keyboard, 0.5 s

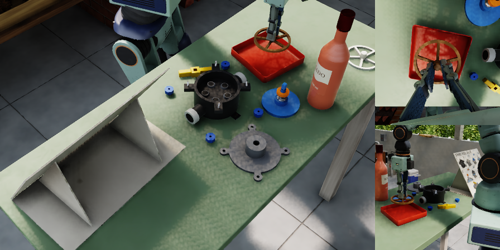R 257 881 1108, 0 100 0, -49 0 -87, 17. Camera 992, 0 77 64, 100 0 0

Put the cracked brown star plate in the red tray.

> a4 f13 w3 x7
